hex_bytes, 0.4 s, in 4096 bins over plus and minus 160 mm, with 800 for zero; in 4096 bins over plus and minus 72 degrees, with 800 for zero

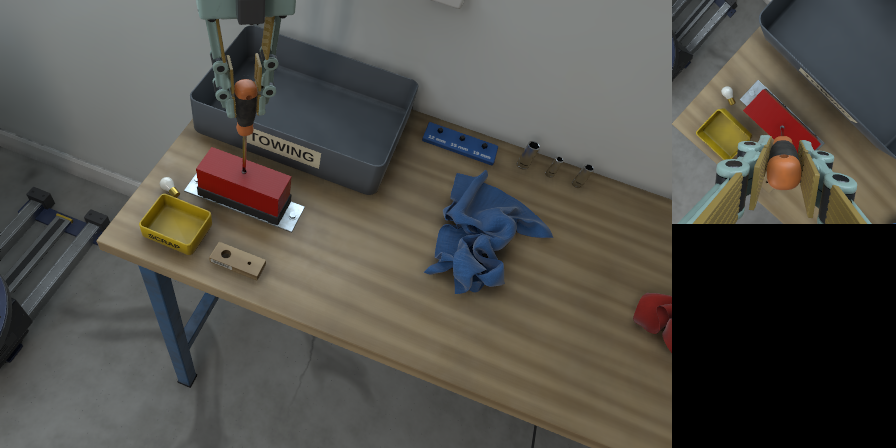R -68 571 623, 0 100 0, 96 0 26, 32. Camera 825, 10 81 57, 99 -12 0

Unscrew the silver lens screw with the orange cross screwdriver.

8257F87FF8007FE3F9E00
